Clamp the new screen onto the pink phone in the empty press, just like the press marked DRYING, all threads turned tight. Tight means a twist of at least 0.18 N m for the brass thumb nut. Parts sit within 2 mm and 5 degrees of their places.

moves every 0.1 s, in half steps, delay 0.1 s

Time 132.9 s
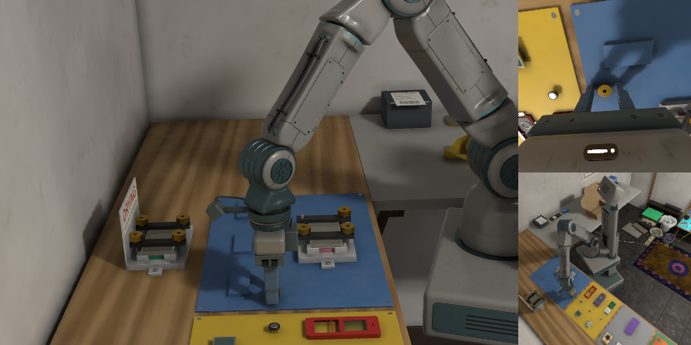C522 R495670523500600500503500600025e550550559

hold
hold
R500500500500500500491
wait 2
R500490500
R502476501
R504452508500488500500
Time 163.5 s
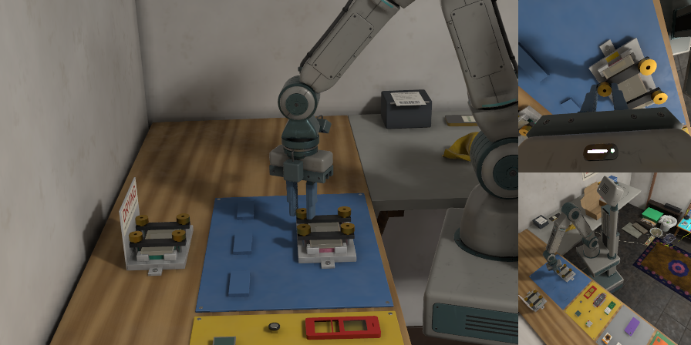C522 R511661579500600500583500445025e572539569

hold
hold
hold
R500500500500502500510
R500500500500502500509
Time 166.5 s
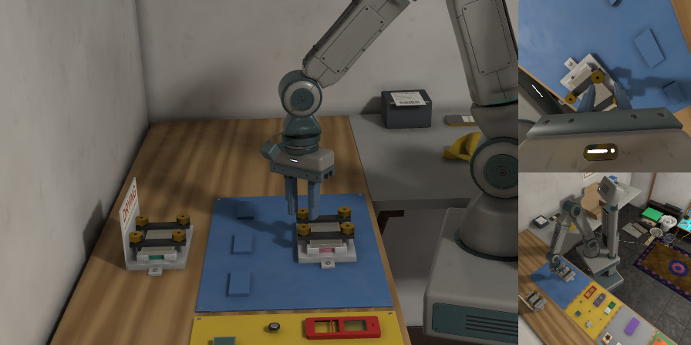C522 R511655567500600499409500542034e577538572

R500500484500390500500
R500500484500392500500
R500500487500392500500
R500500487500390500500
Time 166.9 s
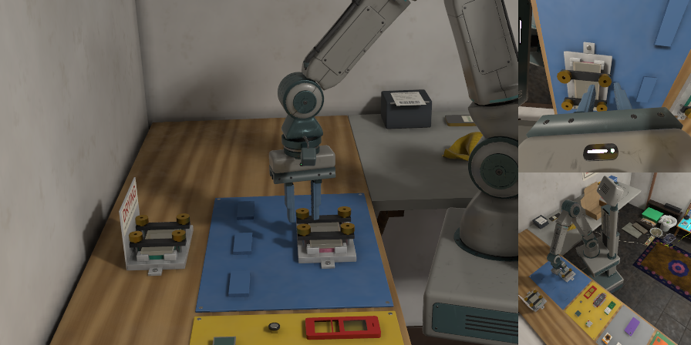C522 R511655564500600500404499474034e577538573

R499504489500390500500
R499514494500396500500
R501524498500406500500
R500526500500432500500
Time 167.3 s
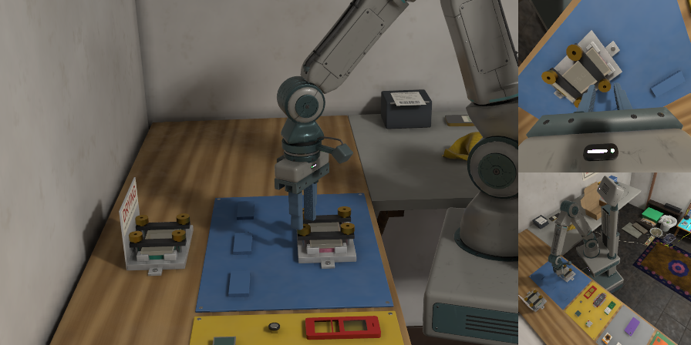C522 R511658562500600499457500410034e574539577

R498520499500458500500
R498510499500480500500
R500504500
hold
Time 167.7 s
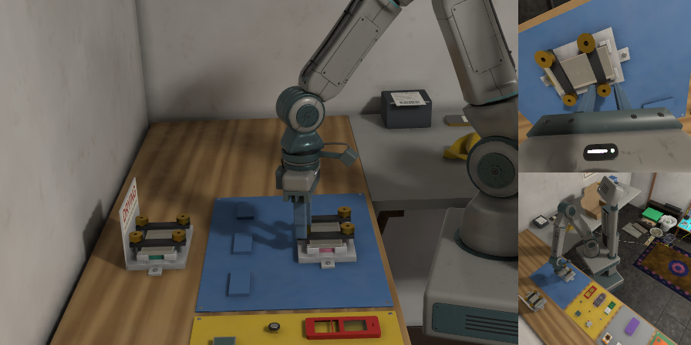C522 R511660562500600499475500403034e572540579

hold
R500500500500548500480
R500500500500596500500
R500500500500616500500
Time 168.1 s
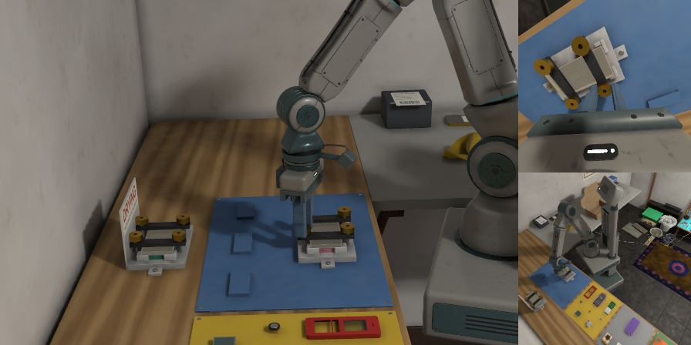C522 R511661562500600499454500411025e572540578

R500498500500616500500
R500498500500616500500
R500498500500616500500
R500498500500618500500
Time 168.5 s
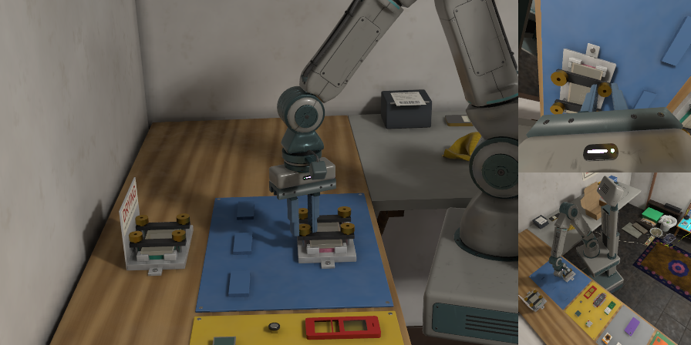C522 R511661562500600499403500475025e572540574

R500498500500618500500
R500498500500618500500
R501498498500616500500
R501498498500616500500
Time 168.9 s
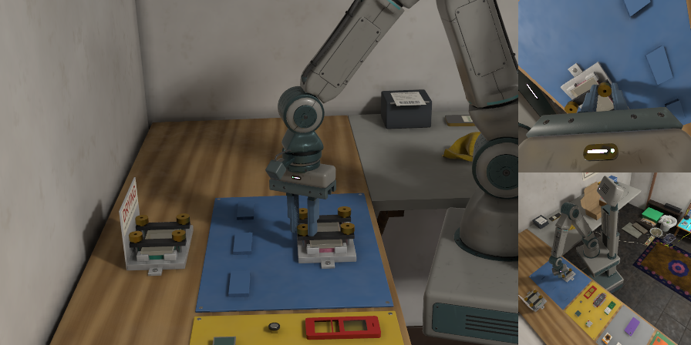C522 R511661562500600499424500565025e573539570

R501498498500618500500
R501498498500618500500
R501498498500616500500
R501498498500616500500
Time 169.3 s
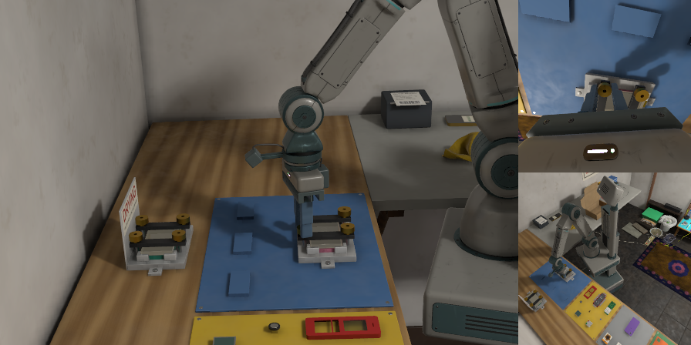C522 R511661562500600500499500600025e573539568

R501498498500618500500
R501498498500618500500
R501498498499618502500
R498498499499620502500
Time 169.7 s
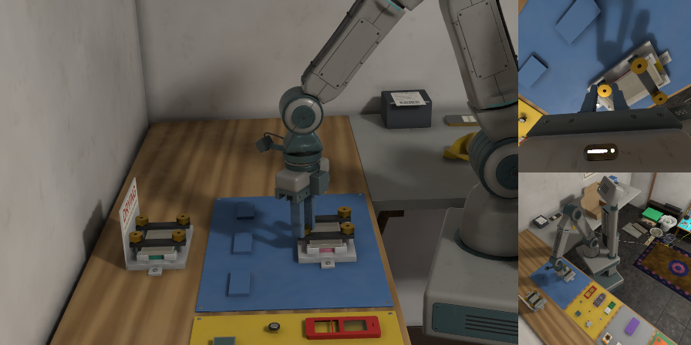C522 R511661562500600500566500575026e573539566

R498500499498610499500
R500500500498572499500
hold
hold
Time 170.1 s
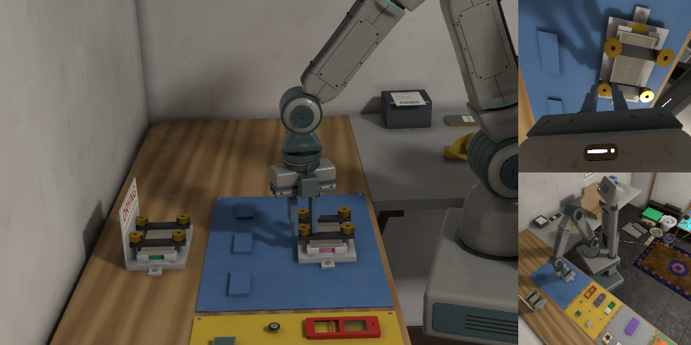C522 R511661562500600499598500522025e573539564

hold
hold
R499500502500534500500
R499500502500568500500
R500500500500584500500
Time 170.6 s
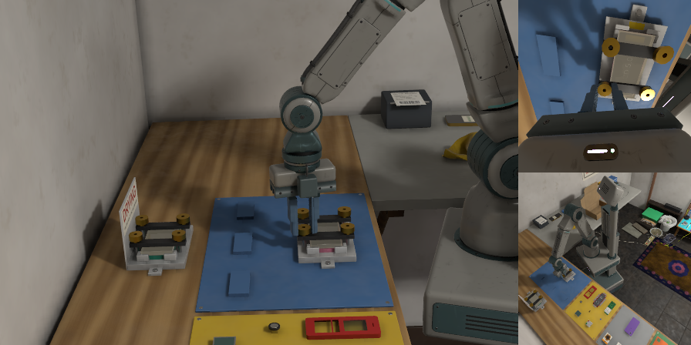C522 R511661562500600499600500506025e573539563

R500500500500584500500
R500500500500582500500
R502500501500578500500
R500500500500552500500
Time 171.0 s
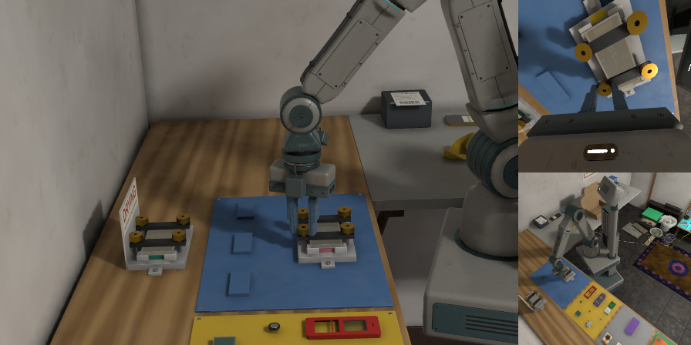C522 R511661562500600499590500456026e573539562

hold
R501500498500504500500
hold
hold
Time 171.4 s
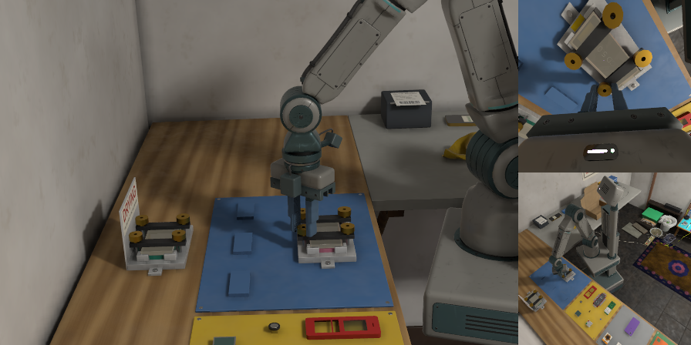C522 R511661562500600499577500436025e573539562

hold
R500500500500500500510
hold
hold
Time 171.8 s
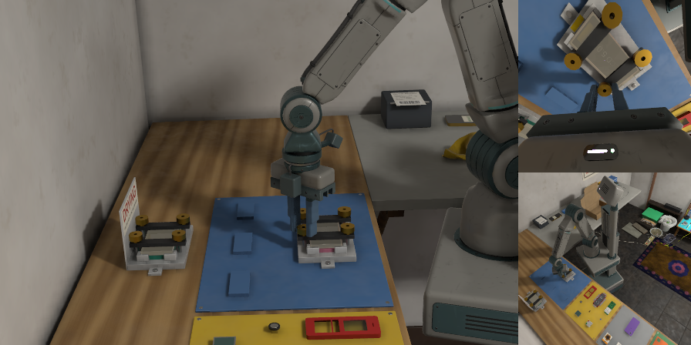C522 R511661562500600499576500436035e573539562

hold
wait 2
R500488500500496500500
R502478501500490500500
R503472502500470500500
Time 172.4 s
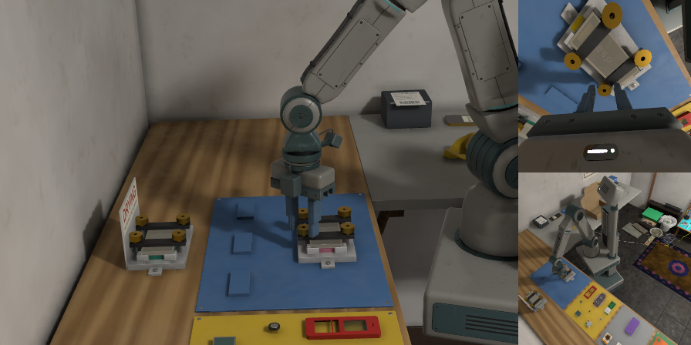C522 R511659562500600499578500437035e575539562

R505474504500444500500
R508484506500416500500
R513494510500398500500
R516500512500388500500
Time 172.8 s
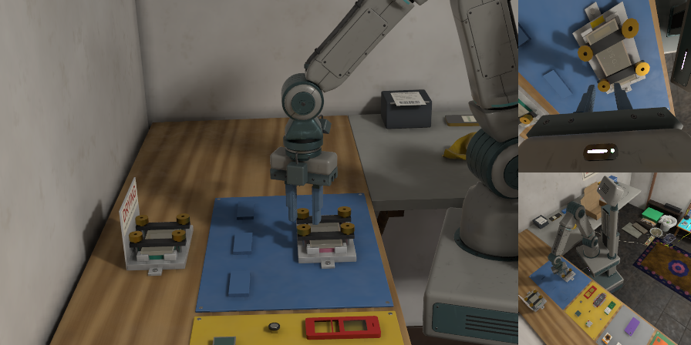C522 R512655563500600499595500470035e578538563

R518500516500386500500
R519500518500386500500
R520500516502384501500
R520500516502384501500
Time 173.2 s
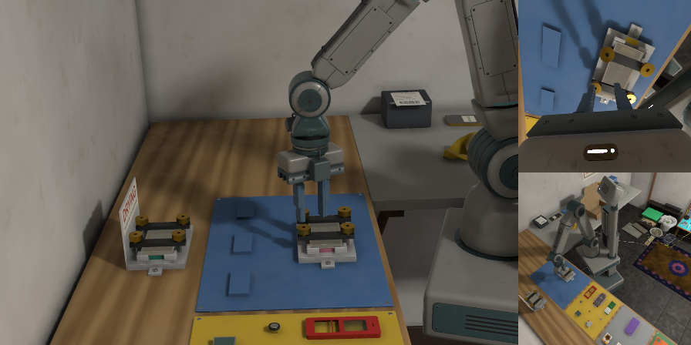C522 R515655566500600499587501549035e581537565

R522500517500384500500
R519500518500386500500
R522500517500386500500
R520500516501384498500
